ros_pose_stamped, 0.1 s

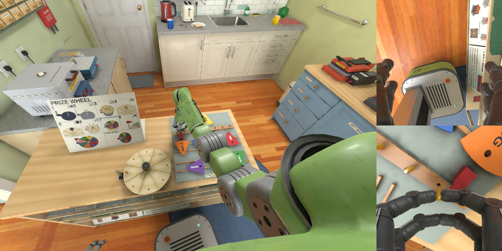R 623 -157 896, 0 0 -100, -45 89 0, 3, tips 18 -10 131, 18 9 130, -18 5 129, -18 -5 129. L 164 427 685, 0 0 -100, 95 -30 0, 126, tips 18 74 147, 18 -74 147, -18 -74 147, -18 74 147. Base. Head -20 52. Camera 104 9 1613, 57 -23 -79, -34 -94 2
right_pose: {position: {x: 0.6234, y: -0.1569, z: 0.8965}, orientation: {x: -0.232, y: 0.973, z: -0.001, w: 0.002}}
right_gripper: {position: 0.0027}
right_thumb: {thumb_x: 0.0180, thumb_y: -0.0097, thumb_z: 0.1305}
right_index: {index_x: 0.0184, index_y: 0.0090, index_z: 0.1304}
right_middle: {middle_x: -0.0184, middle_y: 0.0053, middle_z: 0.1290}
right_ring: {ring_x: -0.0184, ring_y: -0.0054, ring_z: 0.1286}
left_pose: {position: {x: 0.1642, y: 0.4268, z: 0.6850}, orientation: {x: 0.808, y: 0.590, z: 0.002, w: 0.001}}
left_gripper: {position: 0.1261}
left_thumb: {thumb_x: 0.0184, thumb_y: 0.0740, thumb_z: 0.1466}
left_index: {index_x: 0.0184, index_y: -0.0741, index_z: 0.1465}
left_middle: {middle_x: -0.0184, middle_y: -0.0740, middle_z: 0.1466}
left_ring: {ring_x: -0.0184, ring_y: 0.0741, ring_z: 0.1465}
base: {forward: 0.0000, left: 0.0000, turn_left: 0.000}
head: {pan: -0.348, tilt: 0.910}

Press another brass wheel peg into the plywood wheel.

right_pose: {position: {x: 0.6183, y: -0.1398, z: 0.9412}, orientation: {x: -0.232, y: 0.973, z: 0.000, w: 0.001}}
right_gripper: {position: 0.0000}
right_thumb: {thumb_x: 0.0181, thumb_y: 0.0020, thumb_z: 0.1233}
right_index: {index_x: 0.0184, index_y: -0.0086, index_z: 0.1193}
right_middle: {middle_x: -0.0184, middle_y: -0.0086, middle_z: 0.1193}
right_ring: {ring_x: -0.0184, ring_y: 0.0084, ring_z: 0.1190}
left_pose: {position: {x: 0.1638, y: 0.4269, z: 0.6850}, orientation: {x: 0.808, y: 0.590, z: 0.002, w: 0.001}}
